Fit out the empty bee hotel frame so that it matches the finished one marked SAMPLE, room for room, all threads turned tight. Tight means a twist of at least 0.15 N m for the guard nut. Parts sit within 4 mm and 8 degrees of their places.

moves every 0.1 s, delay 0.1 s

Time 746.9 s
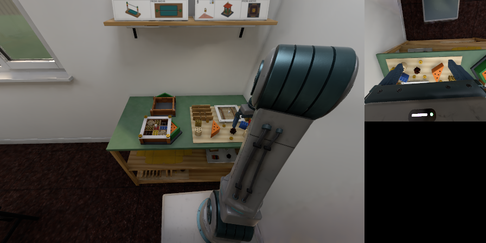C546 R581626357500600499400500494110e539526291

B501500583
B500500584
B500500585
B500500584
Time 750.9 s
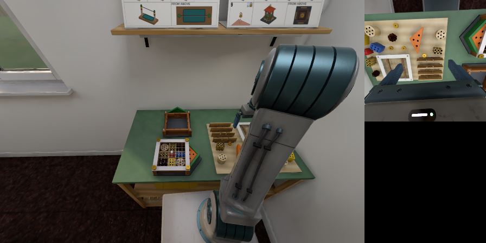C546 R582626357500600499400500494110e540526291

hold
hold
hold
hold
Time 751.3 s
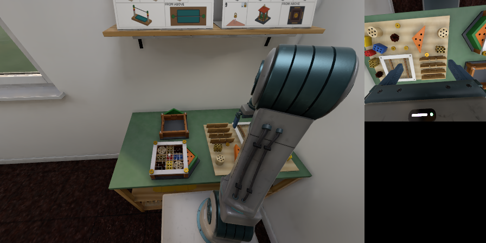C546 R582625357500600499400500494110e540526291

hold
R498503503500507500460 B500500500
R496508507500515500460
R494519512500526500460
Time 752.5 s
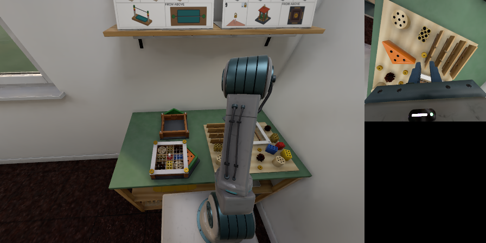C546 R574658373500600500457500590020e536540320

R493538512500526500500
R496528508501515500500
R498519504
R499509502
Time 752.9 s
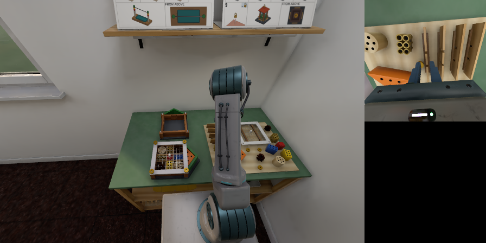C546 R571675378500600499495501600020e533551332

hold
R500500500
hold
R500501500
R500506500
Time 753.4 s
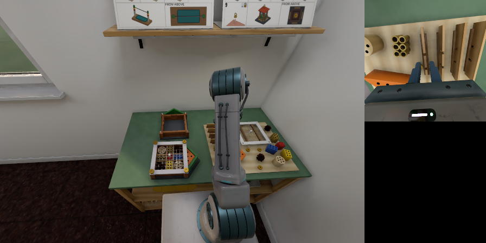C546 R571677379500600500496500600020e533552334

R500512500500500499500
R500515500
R500516500
R500514500
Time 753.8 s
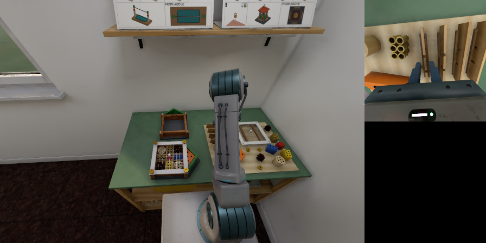C546 R571682379501600500496500600020e534555337

R500512500
R500506501
R500502500
hold
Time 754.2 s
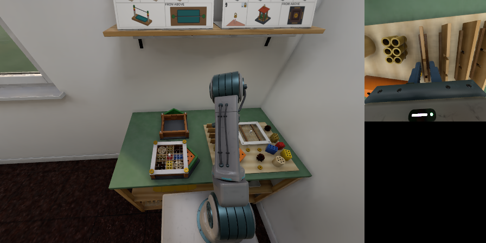C546 R571686379501600500496500600020e535557338

hold
R500500500500500500480
hold
hold
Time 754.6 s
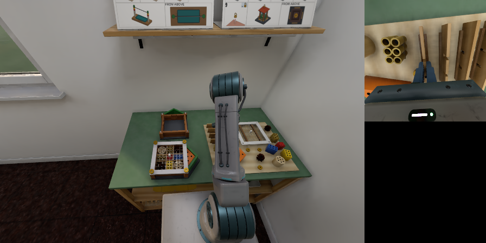C546 R571686379501600500496500600005e535557338

hold
R500498500
R500490500
R498481501
R487473504
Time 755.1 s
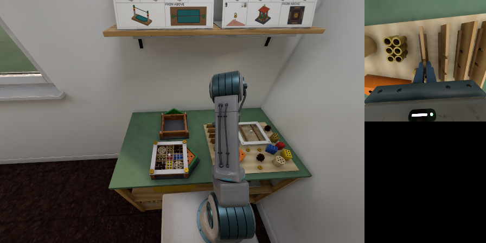C546 R571682379501600500496500600005e534555336

R473469509
R460471513499500500500e467489487
R451477516
R446482519
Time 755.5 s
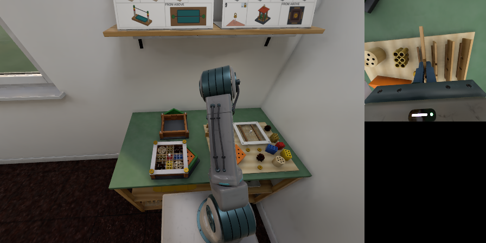C546 R555670384501600500496500600005e521550331

R445484519
R444486519
R444488519
R444490519
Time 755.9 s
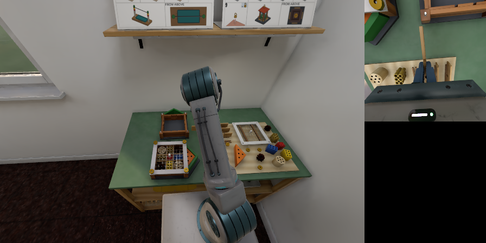C546 R531664393501600500496500600005e508550327

R443492519
R443494519500500501500
R444497519
R445500519
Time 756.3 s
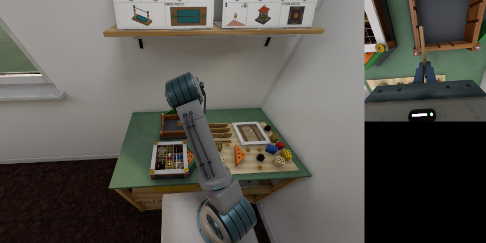C546 R507661401501600499496501600005e498556328

R448503517
R456507514
R466511512
R479514508
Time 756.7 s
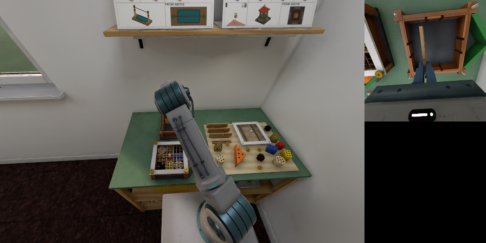C546 R488664408501600499496501600005e490564330

R490513504
R497508501
hold
hold
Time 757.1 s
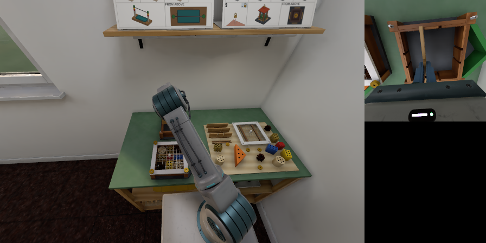C546 R485668409500600500496500600005e489567332

hold
R500504501
R500509502500500499500
R500511502
R500510501
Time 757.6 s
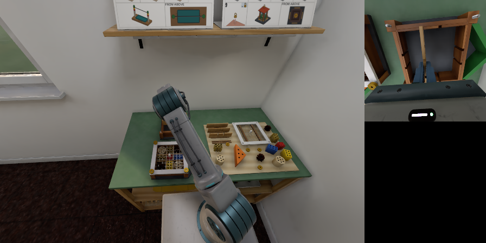C546 R485671410501600500496501600005e488569333

R501512499
R501515500
R500519500
R500522500
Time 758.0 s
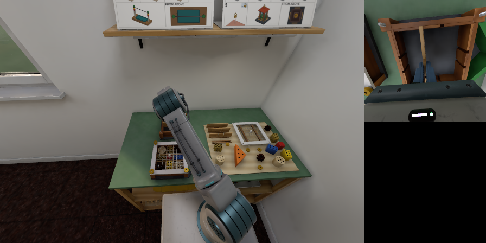C546 R485676410501600499496501600005e488571334

R500521500
R500516500e496510503
R501508500
R500503500
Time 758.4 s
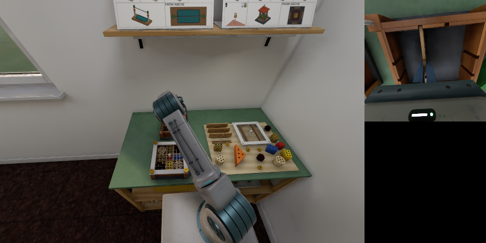C546 R485685409501600500496501600005e486576336

hold
hold
R500500500500500500515
hold
hold
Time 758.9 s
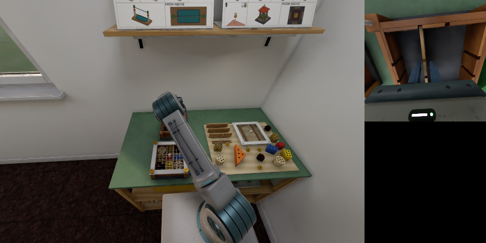C546 R485685410501600500496500600020e486577336

hold
R500494500
R500484500
R510476498
R526474494
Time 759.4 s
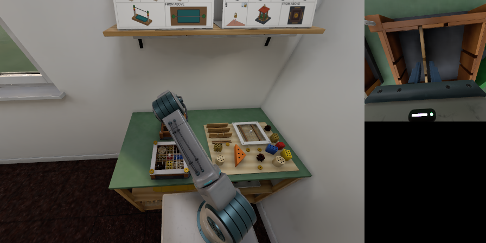C546 R485680410501600500495500600020e487573335

R543478491
R555485489
R561490487
R562493487
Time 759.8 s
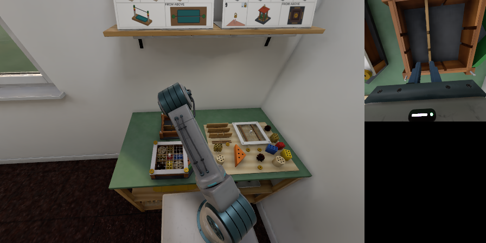C546 R505672405501600500496500600020e498562333

R562495487
R562497487500500500500
R563499487
R563500487
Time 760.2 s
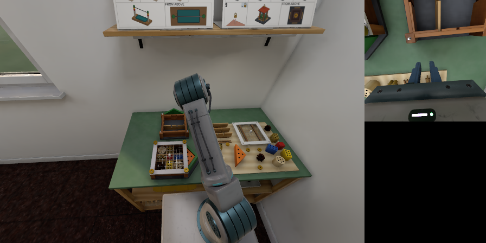C546 R531670399501600500496500600020e511556334

R561502487500500500500e530497505
R559504488e530499506
R554506489e529502507
R546509490500500500500e526504507
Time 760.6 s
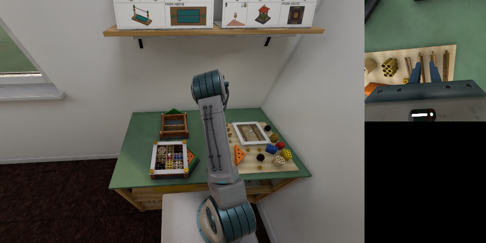C546 R554671394500600500495500600020e521555335

R534511493
R520512496
R510510498
hold
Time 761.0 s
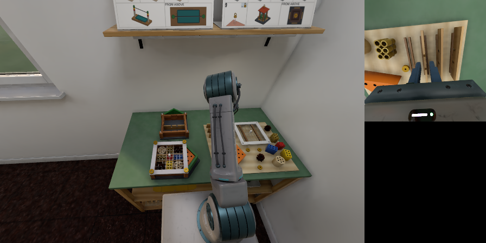C546 R570676391500600500495500600020e531558339

hold
R500500500
hold
R500503500
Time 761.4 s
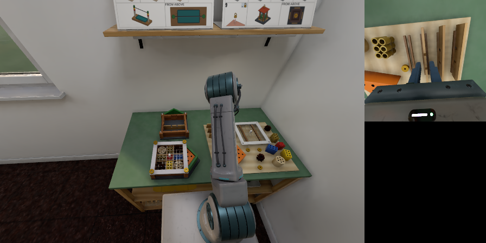C546 R570677390500600500495500600020e531558339

R500509501
R500514501
R500516501
R500515500
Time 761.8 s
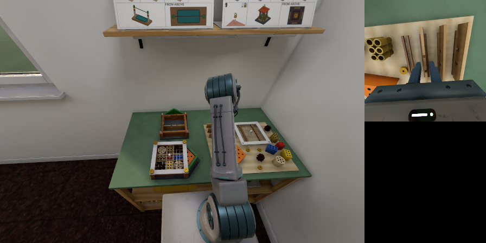C546 R570682391500600500495500600020e532561341

R500514500
R500510499
hold
hold
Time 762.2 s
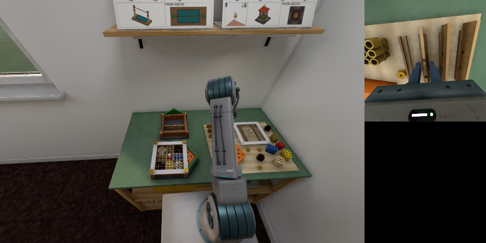C546 R570686391500600500495500600020e533564343

hold
hold
R500500500500500500480
hold
hold
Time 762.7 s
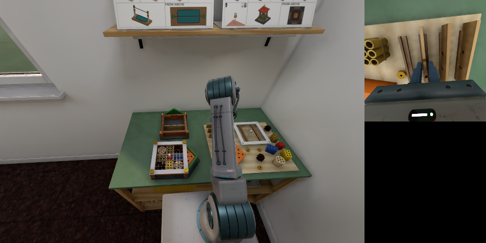C546 R570686391500600500495500600005e533563343

hold
R500495500
R500487500
R492479503
R478475507
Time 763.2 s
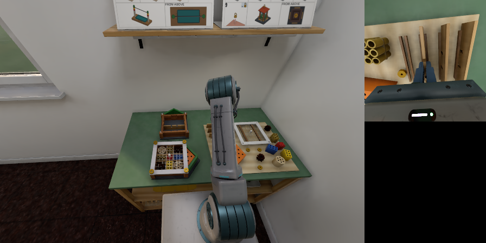C546 R570683391500600500496500600005e531561341

R464476512
R453480515
R448483517
R446485518
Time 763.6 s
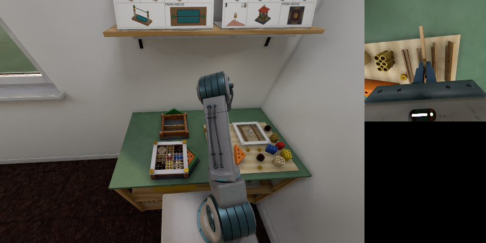C546 R554673397500600500496500600005e519557337

R446487517
R446489518
R445490518
R445491518
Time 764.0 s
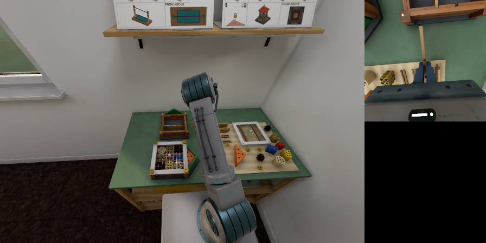C546 R533668403501600500496500600005e510558335

R445492518
R445493518
R446495518
R448497517
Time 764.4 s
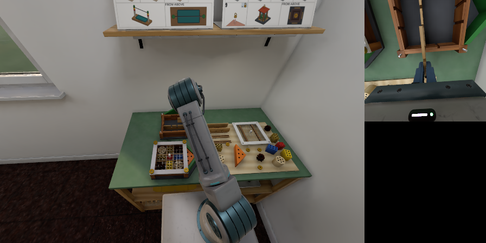C546 R507664413501600500496500600005e498565335

R454500515e480522505
R462503512
R472507509
R483509506
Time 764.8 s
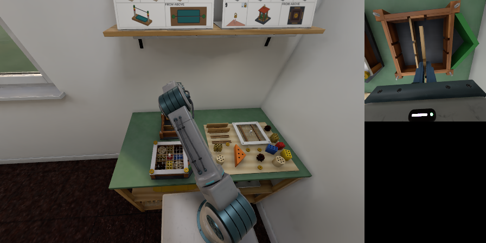C546 R488665419501600500495500600005e491574337

R491508503
hold
hold
hold
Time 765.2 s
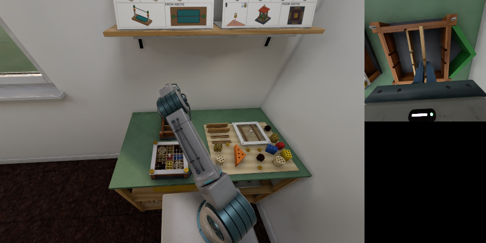C546 R485668420501600500495500600005e490576338

hold
R500505501499500500500
R500510500
R500513500
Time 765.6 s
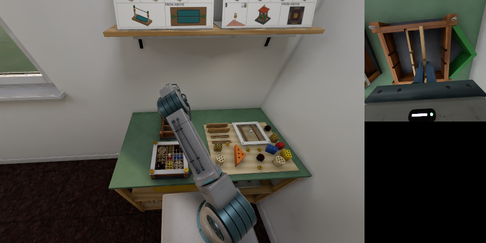C546 R485670420500600499495501600005e490577339

R500512500
R500512500
R500513500
R501518500
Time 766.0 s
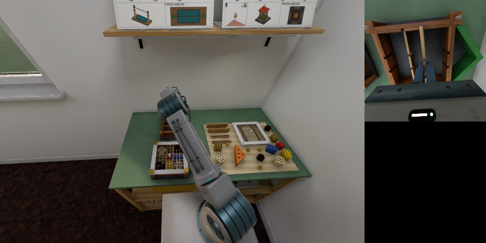C546 R484675420500600499495501600005e490580340

R501523500
R500522500
R500517500
R500509500
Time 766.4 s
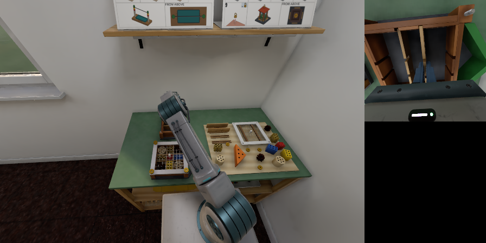C546 R485684420501600499495501600005e489585342

hold
R500500500
hold
R500500500500500500515
hold
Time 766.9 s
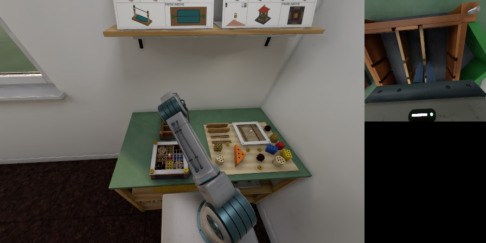C546 R485685420501600499495501600006e489585342

hold
hold
R500498500
R500490500
R503480500
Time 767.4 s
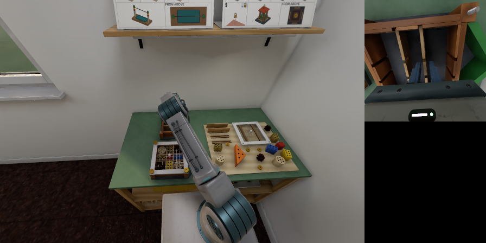C546 R485683420501600499495501600020e489584342

R517475499
R534476498
R549481497
R558487497
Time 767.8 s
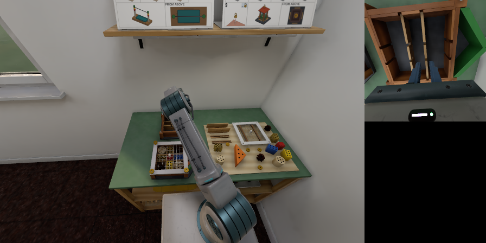C546 R494674420500600500495500600020e493578341

R561492497
R562495497500500500500
R562496496
R563497497e528494505
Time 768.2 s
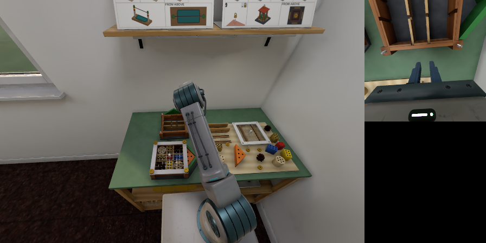C546 R521671418500600499495501600020e505570342

R563499497e528498506
R562501497500500500500
R560503497
R558505497
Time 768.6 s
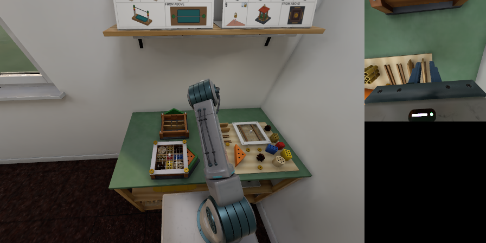C546 R547671416500600500495500600020e518568344

R549508497
R539511498
R525513499
R514512499
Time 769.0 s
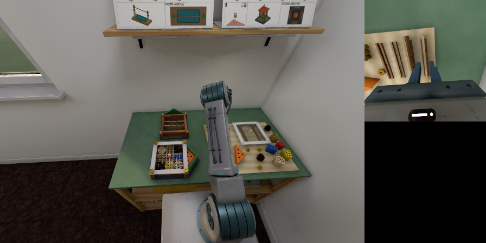C546 R567675415500600499495501600020e530571347

R506507499
hold
hold
hold
R501506501
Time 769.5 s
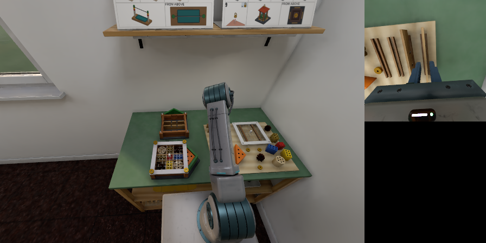C546 R569677415500600499495501600020e532573348

R501512501
R501517501
R500517500
R500515500
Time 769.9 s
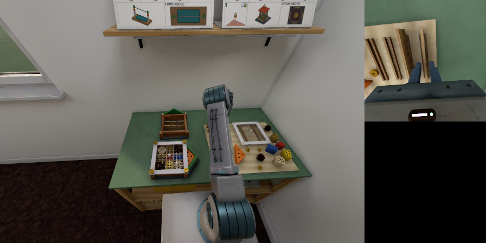C546 R569683415500600499495501600020e533576350

R500511500
R500507500
R500502500
hold
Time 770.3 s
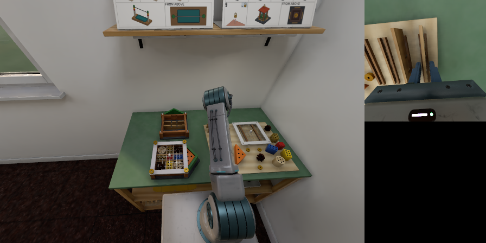C546 R569687415500600499495501600020e533579351

hold
hold
R500500500501500500480
hold
hold
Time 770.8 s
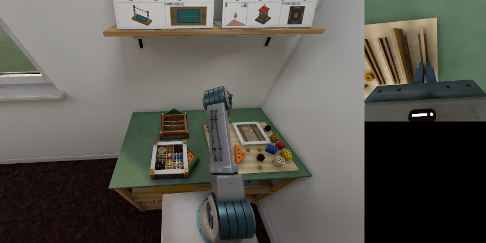C546 R569687415500600500495500600005e533578351

hold
R500498500
R500490500
R498482500500499500500
R484476500500491500500
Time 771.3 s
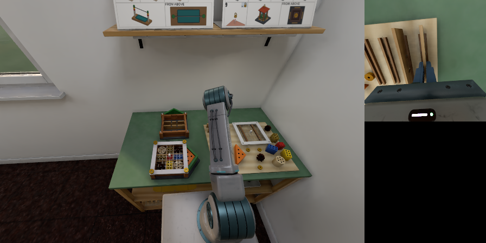C546 R569684415500600500495500600005e533576350

R468475499499481500500
R453476499499473500500
R447480499500469500500
R443483500500466500500
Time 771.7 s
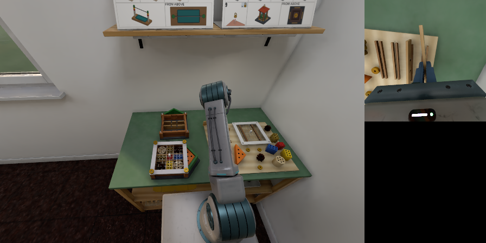C546 R554674415500600500465500594005e525567345

R442485499500466499500
R442486499500466499500e476490489
R442487499500466500500e478493491
R442489500499465500500
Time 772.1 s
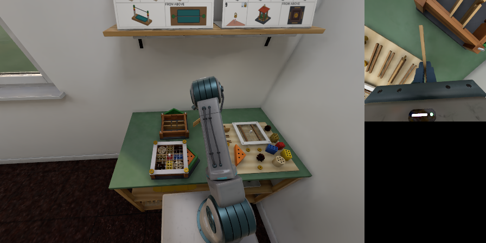C546 R530667415501600500424501565005e516562340

R442491500499466500500
R443494499500467500500
R446496499501469500500
R454500499500474500500
